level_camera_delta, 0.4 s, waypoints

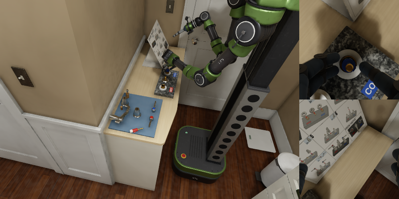R 299 702 1466, -34 77 55, 85 0 52, 126, tips 0 -75 146, 12 74 147, -12 74 147. L 195 908 1247, -16 89 42, 94 1 33, 30, tips 0 24 145, 12 -23 147, -12 -23 147. Base. Camera 988, 3 71 70, 100 -5 0

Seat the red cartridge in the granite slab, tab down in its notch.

R500500500500500500500i500500500m500500500 L487469451506506518501i500500500m500500500 B500500500
